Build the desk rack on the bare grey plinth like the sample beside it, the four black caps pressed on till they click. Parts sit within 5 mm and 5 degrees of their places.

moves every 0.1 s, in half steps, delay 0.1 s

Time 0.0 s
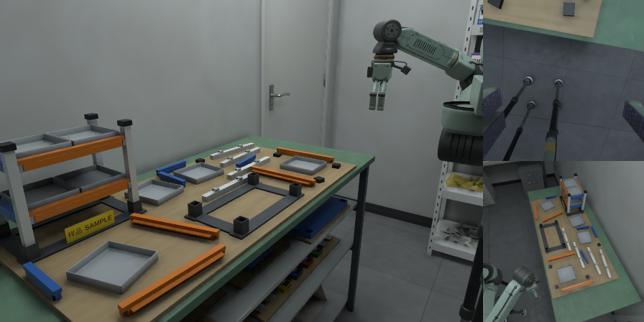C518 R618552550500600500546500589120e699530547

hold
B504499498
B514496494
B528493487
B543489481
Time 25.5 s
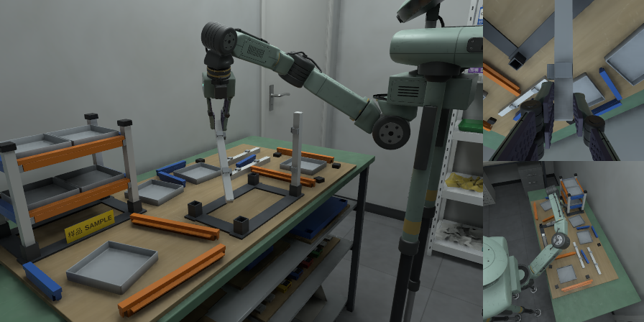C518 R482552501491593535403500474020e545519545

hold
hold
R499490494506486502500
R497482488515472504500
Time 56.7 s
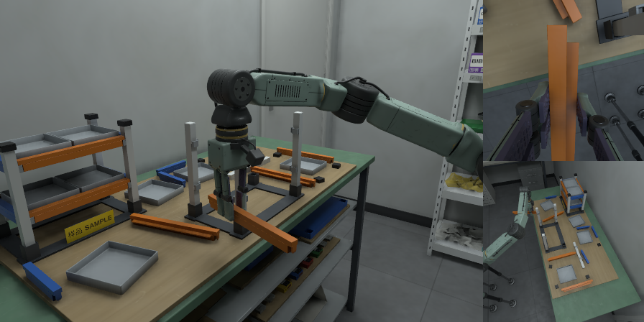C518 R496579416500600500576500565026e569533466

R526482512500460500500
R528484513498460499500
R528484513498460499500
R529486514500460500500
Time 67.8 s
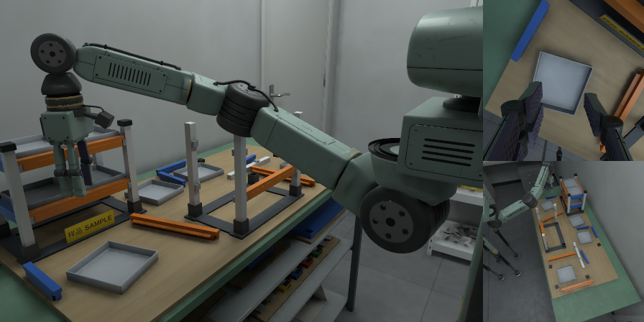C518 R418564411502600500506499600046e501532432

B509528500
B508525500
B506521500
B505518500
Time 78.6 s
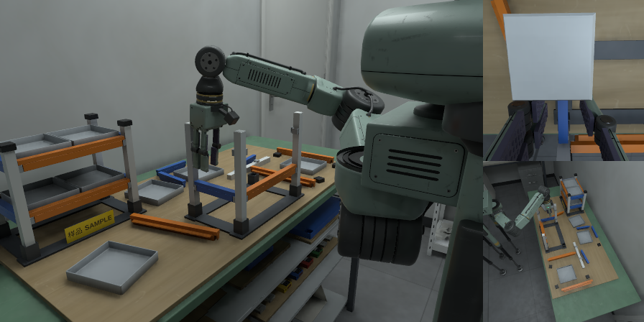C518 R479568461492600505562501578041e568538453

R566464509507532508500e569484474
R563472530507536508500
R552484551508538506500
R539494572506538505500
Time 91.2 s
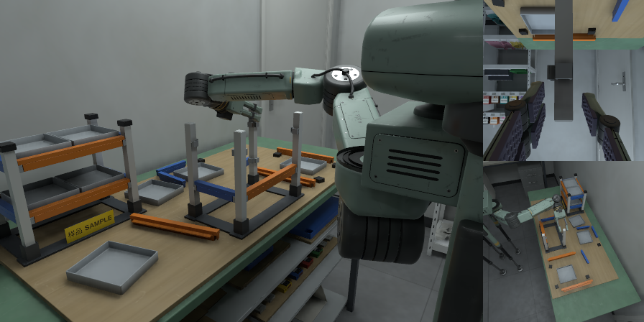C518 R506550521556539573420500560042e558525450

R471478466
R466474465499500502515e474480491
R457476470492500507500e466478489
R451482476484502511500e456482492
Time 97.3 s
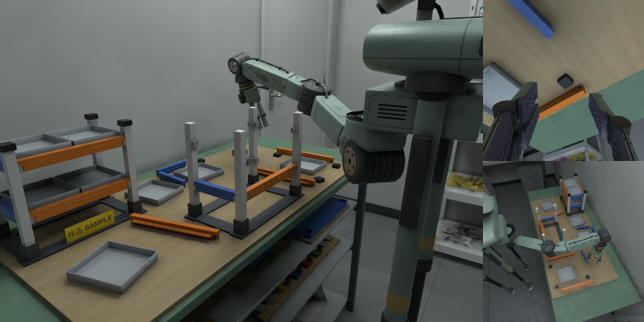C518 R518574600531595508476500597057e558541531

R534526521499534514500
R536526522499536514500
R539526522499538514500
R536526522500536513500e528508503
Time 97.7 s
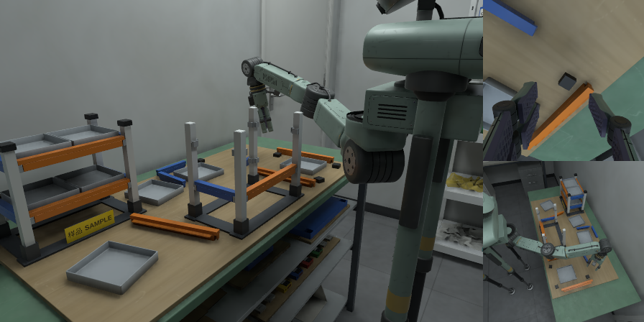C518 R526580605521598499502500600057e561544533

R536526522503536512500
R539524522503536512500
R539528522503536512500
R538530523505538514500
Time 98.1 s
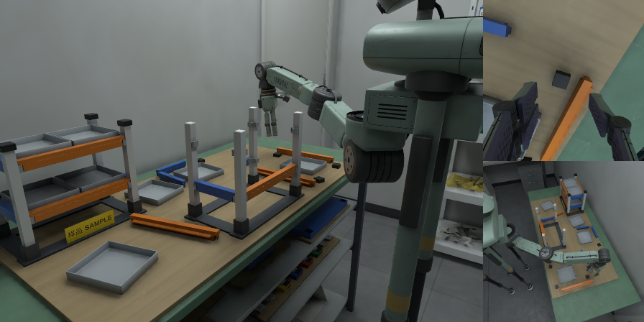C518 R533585609512599497528500596057e567546534

R536532522506536512500
R536534522506536512500
R533538520506532509500
R524536515504524508500
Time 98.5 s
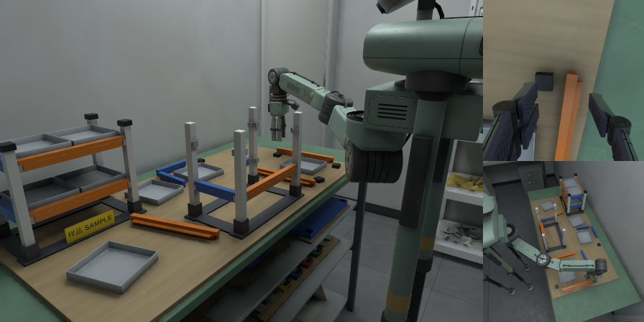C518 R541592614503600499552500586057e577551535

R516534509502514504500
R508520503
hold
R500500500
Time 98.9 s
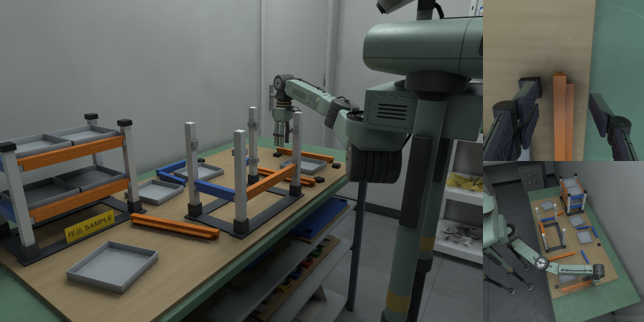C518 R543598615500600500559500581057e582556536

hold
R503500500500500500483
R516500489
R532502477e562506494
R545510466e584512488
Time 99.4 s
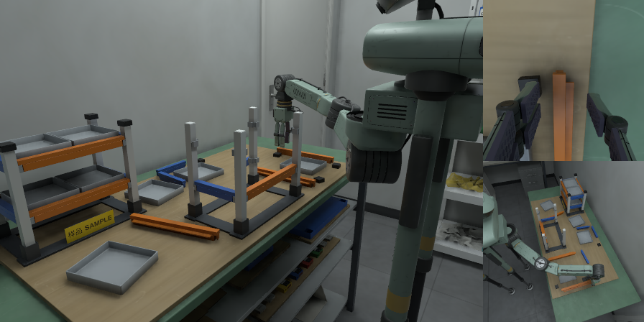C518 R545598614500600500559500581049e584556536

R549518464e585520484
R538528473e564522485
R522536484499502502500
R509536492
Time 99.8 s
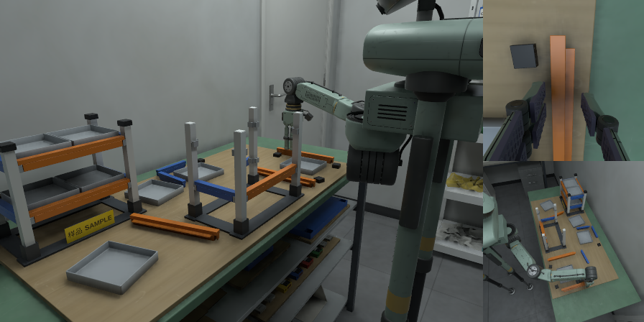C518 R554601608500600501559499581040e600560533

R502530497
R500516500
hold
hold
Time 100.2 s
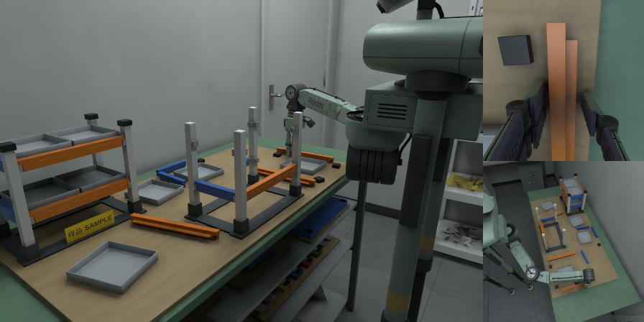C518 R555607607500600500560500580040e603563533

R500500500500500500477
hold
hold
hold
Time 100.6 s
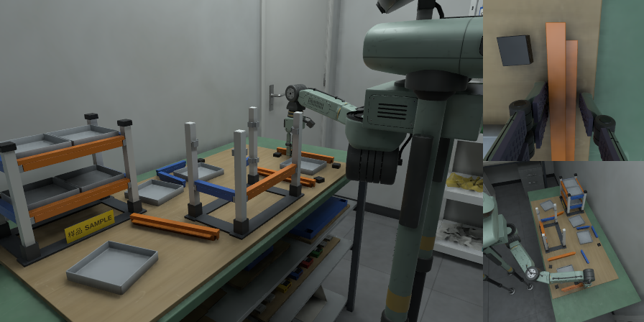C518 R555607607500600500560500580028e603563533

hold
hold
hold
hold
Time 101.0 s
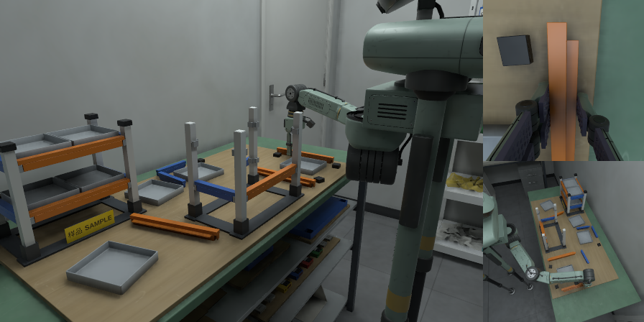C518 R555607607500600500560500580026e603563533

R500478500
R497454500
R486440495500506500500
R474442488500516500500
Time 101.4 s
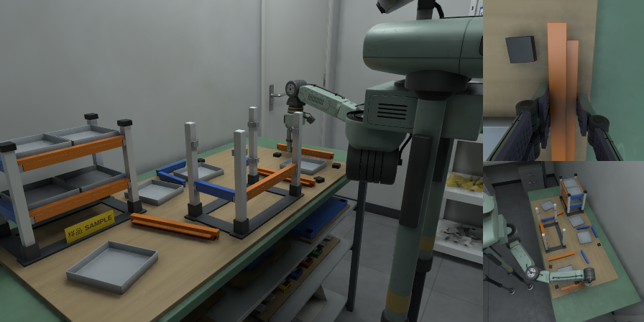C518 R554601607499600500560500580026e602561533

R457444480500526500500e480466503
R441446476500534500500e474452501
R430448470500538500500e469452502
R425450466500540500500e464450501
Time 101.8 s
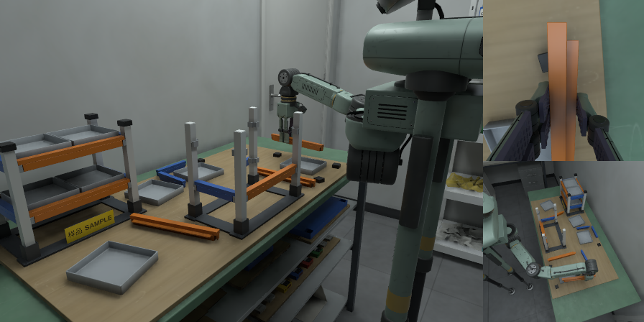C518 R545590603499600501575500566026e598554533

R424454465500540500500e463454500
R422456464500540500500e457458500
R416460462499540502500
R413464459499540502500
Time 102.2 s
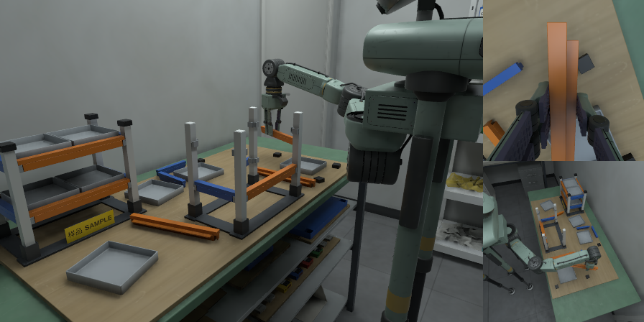C518 R529580596500600501590500543026e591545533

R409470454500542500500
R406474449500540500500e447482498
R403482442502538501500e450482497
R406490435500536500500e454488495
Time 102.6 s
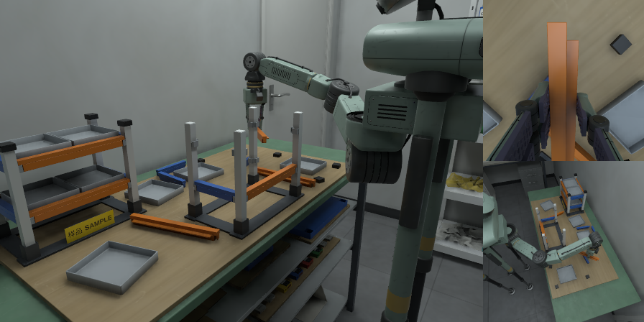C518 R507574584500600502599500512026e577540533

R414496425500536500500e460494497
R425500416500534500500e472494497
R437502405499534502500e484494498
R448502396499534502500e494496498
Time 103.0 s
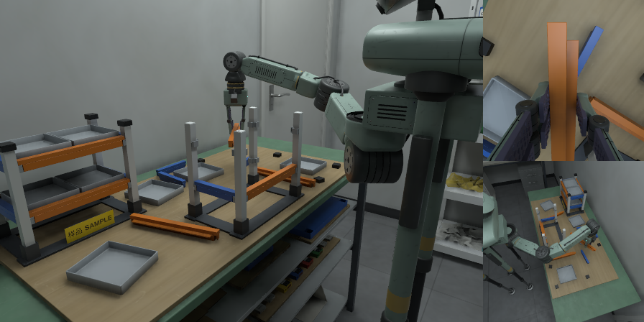C518 R493574570500600502600500490026e572539532

R463500392497534500500e502494497
R475498386497534500500e505490496
R488498386497534500500e510490497
R494498385497532500500e511486496
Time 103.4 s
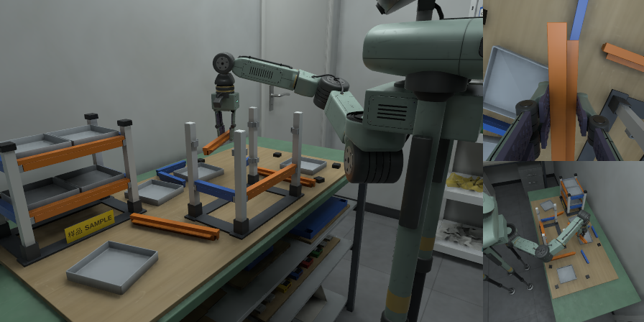C518 R485574547500600502594500467026e571537532

R501502386496532502500e514484495
R505506386496530502500e512484494
R515514394497528500500
R519520404497524500500
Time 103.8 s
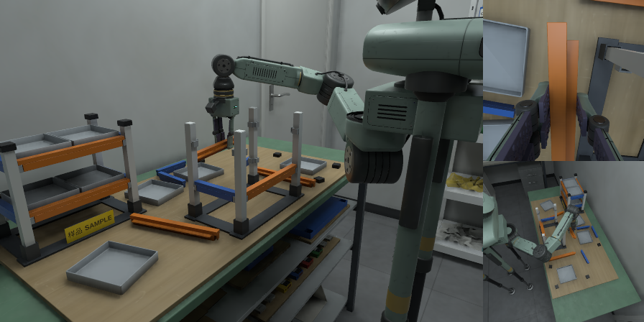C518 R486576521500600502583501445026e574533530

R522526431497516500500
R518526459497510500500
R512518481
hold
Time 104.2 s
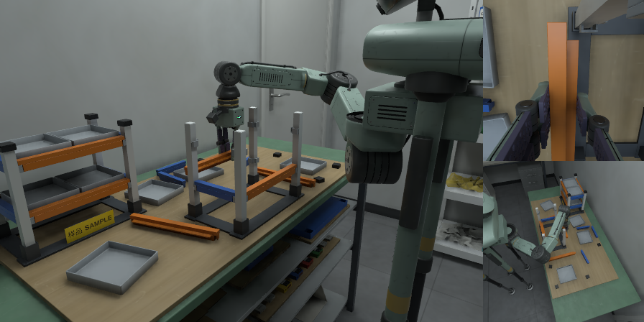C518 R490580511500600501578501438026e577533531

hold
hold
R501498498
R501498496501502498500
R505500494501504498500
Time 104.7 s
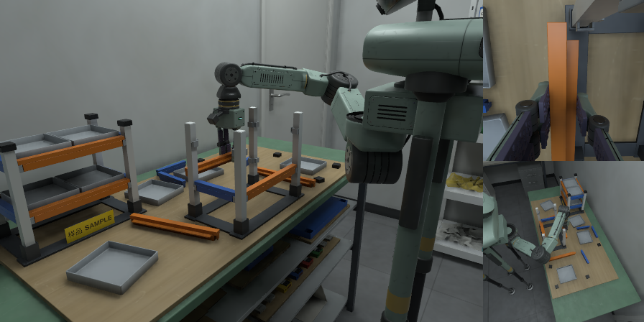C518 R490581510500600500578500438026e577534531

R509502492500504500500
R512500491499504502500
R512498491498504499500
R514500495
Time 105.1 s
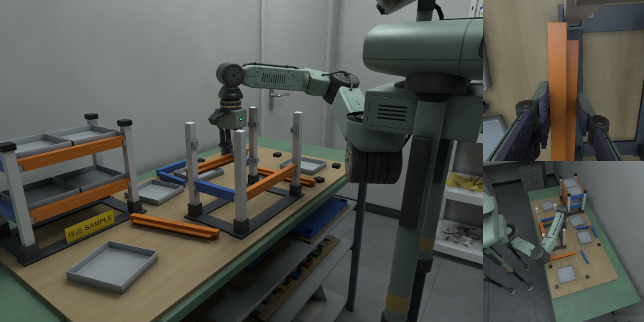C518 R492581508500600501576500435026e578533531

R513500500500500500500
R514500498499496502500
R513500492500492500500
R513502490500492500500
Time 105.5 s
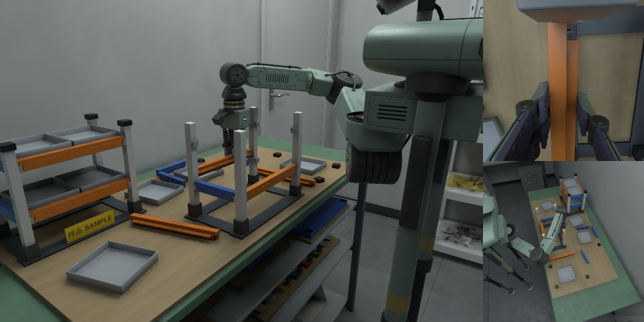C518 R495581508500600500577500436026e580534531

R510502490500494500500
R505504494500496500500
R502508497500496500500e503498500
R500514500
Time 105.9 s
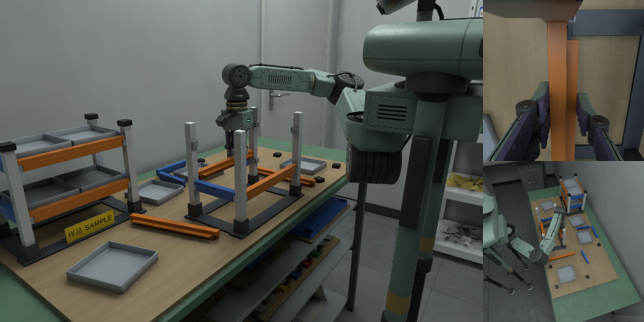C518 R496582506500600501580500440026e582534531

R500516500
R500518500
R500516500
R500510500
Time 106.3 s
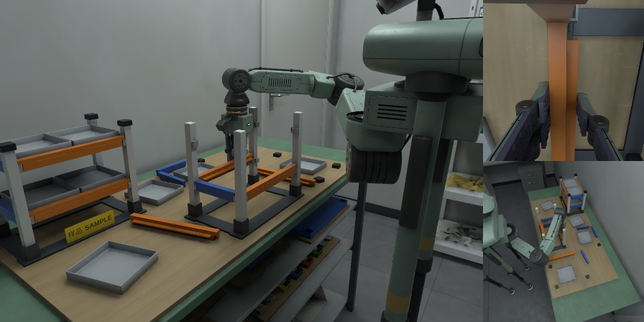C518 R496585506500600501580500440026e582535531

R500504500
hold
hold
R500500500500500500515
hold
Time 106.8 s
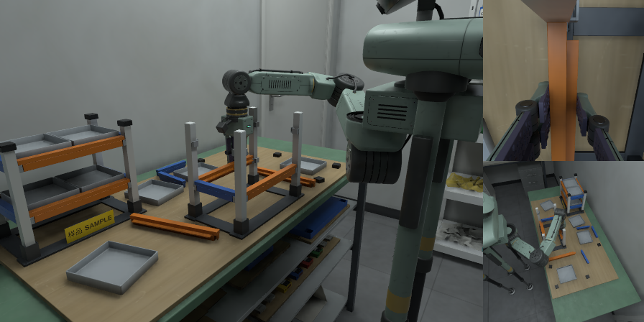C518 R496586506500600501580500440026e582536531

hold
hold
hold
hold
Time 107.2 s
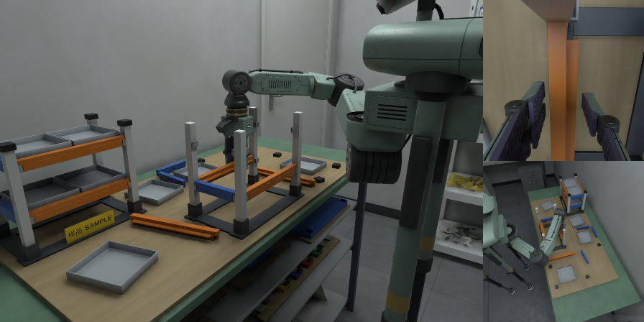C518 R496586506500600501580500440041e582536531

R500490500
R500472500
R499454502
R495446504
R484452518502500497505
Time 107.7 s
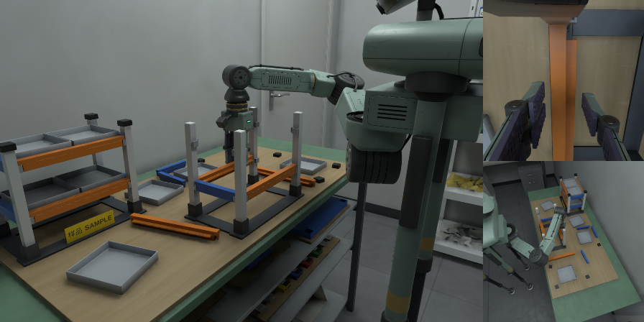C518 R496581506500600501580500440041e582534531

R468460536506498495500
R458476559508496493500e458480493
R455492579508494493500e458490496
R469508594506494495500e473508502
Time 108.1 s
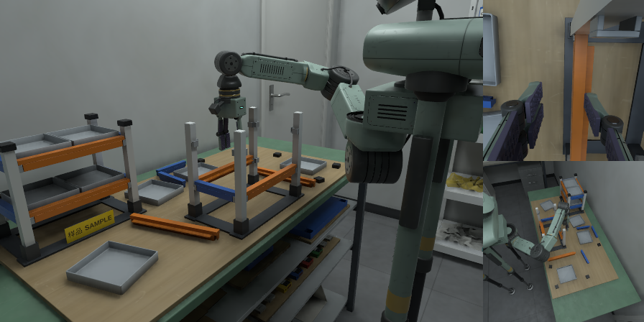C518 R490572515504600504581499442046e573529529

R486520605506494499500e492520507
R508528606e514526511
R522534604502496501500e528530513
R531538601500494500500e533532512
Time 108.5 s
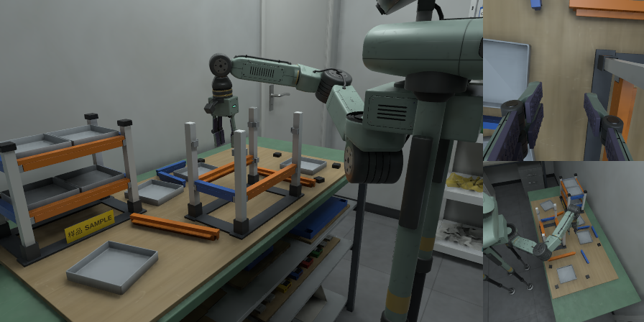C518 R487575533505600506583500444046e573532530

R537540600499494502500e534530511
R538540596502496501500e531528508
R541540596502496501500e527528508
R539540594e520528507
